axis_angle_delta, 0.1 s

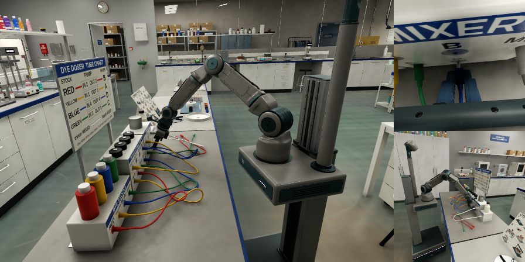R 567 -397 57, 44 -10 -89, -22 -98 0, 13. Base. Camera 581 835 599, -20 -91 -35, -97 22 -3

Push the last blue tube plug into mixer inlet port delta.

position: 0.9 -0.2 0.0; rotation: -0.88 -0.46 0.12 0.1; gripper: 0.0
base: 0.0 0.0 0.0
